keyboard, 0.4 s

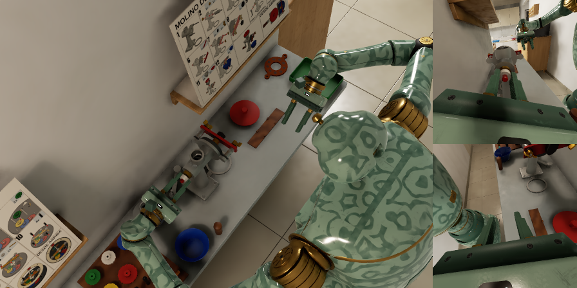R 143 1382 802, -48 62 -62, -79 0 61, 41. L -190 1365 616, 62 0 79, 74 35 -58, 22. Base. Camera 2315, -6 88 47, 100 7 0

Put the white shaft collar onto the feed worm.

L> d4 f1 w6 x22
